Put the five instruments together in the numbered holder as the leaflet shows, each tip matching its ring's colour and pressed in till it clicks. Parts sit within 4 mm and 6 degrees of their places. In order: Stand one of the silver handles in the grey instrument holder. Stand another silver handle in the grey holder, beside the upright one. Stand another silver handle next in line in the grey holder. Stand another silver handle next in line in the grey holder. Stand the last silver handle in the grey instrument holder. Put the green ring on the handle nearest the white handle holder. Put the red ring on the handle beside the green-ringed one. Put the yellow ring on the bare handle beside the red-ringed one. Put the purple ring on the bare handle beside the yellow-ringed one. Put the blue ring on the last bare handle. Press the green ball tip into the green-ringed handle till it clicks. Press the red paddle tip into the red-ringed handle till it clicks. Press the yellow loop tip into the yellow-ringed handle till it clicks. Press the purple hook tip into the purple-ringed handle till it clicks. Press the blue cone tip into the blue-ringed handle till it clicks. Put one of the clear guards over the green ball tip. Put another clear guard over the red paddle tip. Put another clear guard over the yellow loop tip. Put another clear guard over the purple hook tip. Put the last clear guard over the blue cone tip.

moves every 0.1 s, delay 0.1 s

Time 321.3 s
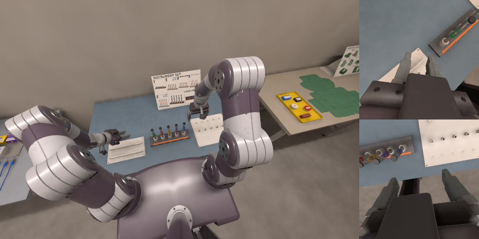C558 R525656351500600500598500522094e531546306 L411679337540574554580500440034e403571290

hold
hold
hold
hold
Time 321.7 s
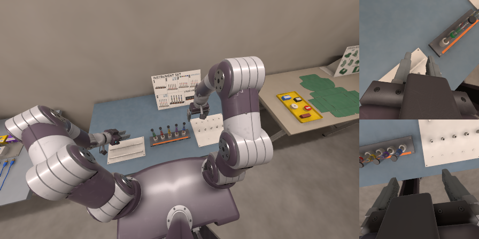C558 R525656351500600500598500522094e531546306 L411679337540574554580500440034e403571290

done
